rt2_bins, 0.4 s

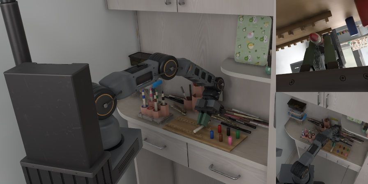R 447 -281 53, -69 17 -70, -38 -91 16, 11. Base. Camera -865 -592 776, 84 39 -38, 37 -92 -11

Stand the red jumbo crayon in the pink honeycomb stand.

0 131 182 145 109 86 125 255 128 128 128
